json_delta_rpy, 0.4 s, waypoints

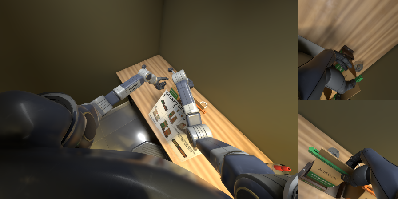R 593 -88 1003, 0 -1 -100, 77 -63 0, 8, tips 18 35 126, 24 59 127, 6 58 126, -10 41 59, -22 41 54. L 618 50 1014, 63 -74 -23, 12 -20 97, 32, tips 14 -23 124, 23 -70 125, 6 -70 125, -10 -40 66, -22 -39 59. Base. Head 17 61. Camera 97 21 1620, 47 15 -87, 30 -95 0

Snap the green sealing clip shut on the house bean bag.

{"right": {"position": {"x": 0.3, "y": 0.0, "z": 0.1}, "grip": 0.00, "thumb": {"thumb_x": 1.0, "thumb_y": 0.0, "thumb_z": 0.0}, "index": {"index_x": 0.0, "index_y": -1.0, "index_z": 0.0}, "middle": {"middle_x": 0.0, "middle_y": -1.0, "middle_z": 0.0}, "ring": {"ring_x": 0.0, "ring_y": 0.1, "ring_z": 0.0}, "little": {"little_x": 0.4, "little_y": -0.5, "little_z": 0.5}}, "left": {"position": {"x": -9.2, "y": 10.6, "z": 9.2}, "thumb": {"thumb_x": -0.1, "thumb_y": 0.1, "thumb_z": -0.2}, "index": {"index_x": 0.4, "index_y": -0.4, "index_z": -0.6}, "middle": {"middle_x": 0.1, "middle_y": -0.3, "middle_z": 0.3}, "ring": {"ring_x": 0.0, "ring_y": 0.0, "ring_z": 0.1}, "little": {"little_x": 0.2, "little_y": 0.0, "little_z": 0.1}}}
